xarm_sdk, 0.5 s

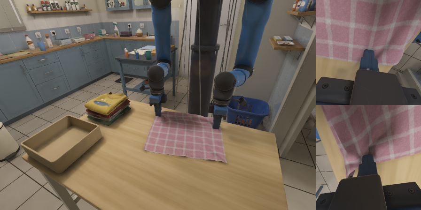R 334 -149 814, 0 0 -100, 100 4 0, 0. L 338 143 814, 0 0 -100, -99 -15 0, 0. Base. Camera 942 127 1284, -77 -35 -53, -39 92 -5
right.set_servo_cartesian([334.3, -148.7, 814.4, 179.8, -0.2, 92.5])
right.set_gripper_position(0)
left.set_servo_cartesian([338.4, 142.8, 813.6, -179.9, -0.1, -81.4])
left.set_gripper_position(0)
base.move(0.0, 0.0, 0.0)

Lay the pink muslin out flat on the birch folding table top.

right.set_servo_cartesian([299.7, -150.5, 813.2, 180.0, -0.2, 95.0])
right.set_gripper_position(41)
left.set_servo_cartesian([300.8, 139.5, 812.4, -180.1, -0.1, -81.4])
left.set_gripper_position(23)
base.move(0.0, -0.1, 0.0)
